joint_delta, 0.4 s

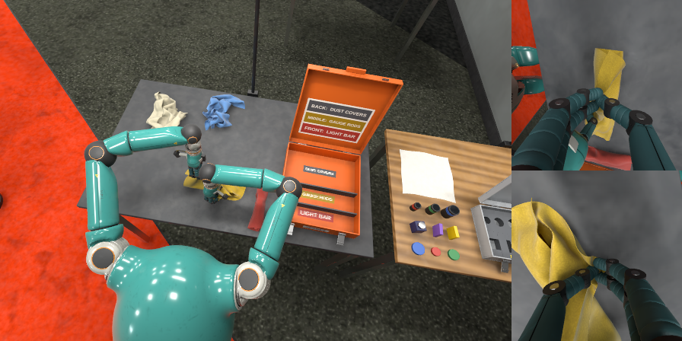R joints 125 47 -80 111 98 -86 -63, 429 -14 18, -1 -1 -100, -90 43 0, 0, tips 0 -6 145, 12 3 147, -12 4 146. L joints 142 53 -94 92 -55 89 64, 482 64 112, -20 -1 -98, 98 -1 -20, 0, tips 0 7 145, 12 0 145, -12 -3 147. Torso joints 321. Base. Camera 21 -215 1124, 46 3 -89, 16 -99 5

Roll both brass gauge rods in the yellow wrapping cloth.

R506515509508512491501500t500525484i500480489m500480489 Lt500475485i500515491m500521488 B500500500
